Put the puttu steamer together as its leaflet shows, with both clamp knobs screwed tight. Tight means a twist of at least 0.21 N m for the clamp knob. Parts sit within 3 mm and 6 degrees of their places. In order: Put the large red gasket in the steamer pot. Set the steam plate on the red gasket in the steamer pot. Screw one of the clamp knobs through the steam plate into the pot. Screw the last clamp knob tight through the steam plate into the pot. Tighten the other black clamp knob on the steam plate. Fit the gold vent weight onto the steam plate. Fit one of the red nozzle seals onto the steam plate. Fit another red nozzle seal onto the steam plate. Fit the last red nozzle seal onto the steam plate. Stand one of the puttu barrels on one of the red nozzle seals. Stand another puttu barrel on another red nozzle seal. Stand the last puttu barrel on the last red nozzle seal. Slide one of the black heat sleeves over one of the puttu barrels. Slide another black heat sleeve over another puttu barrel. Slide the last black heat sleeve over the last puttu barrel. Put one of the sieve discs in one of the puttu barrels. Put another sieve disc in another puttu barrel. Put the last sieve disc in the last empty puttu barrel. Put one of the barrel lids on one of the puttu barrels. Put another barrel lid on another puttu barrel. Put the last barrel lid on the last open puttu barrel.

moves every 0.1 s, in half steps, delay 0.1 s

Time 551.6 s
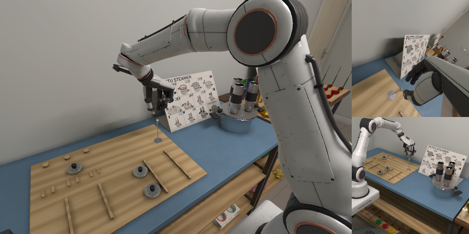C530 R476600428501600500557500582027t521542676i534591678m509591678r486557594l469555584e535508329

R502522498
R504504500
hold
hold
hold
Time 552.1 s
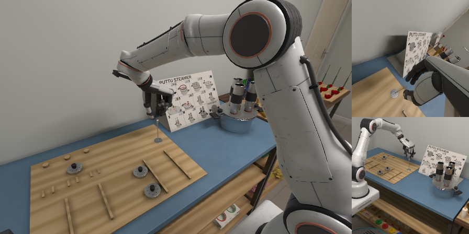C530 R476604427500600500557500582027t521542676i534591678m509591678r486557594l469555584e534509330

hold
R504498500
R506500502502500500500
hold
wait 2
R502518498500500502500
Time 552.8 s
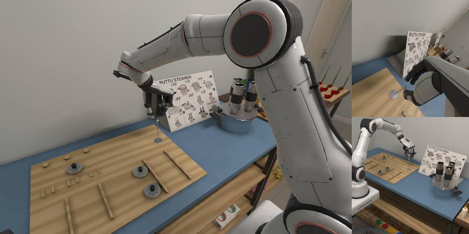C530 R476604428500600500556500583027t521542676i534591678m509591678r486557594l469555584e534509329

R502538498
R504546498
R504540498
R502530498
R502518500
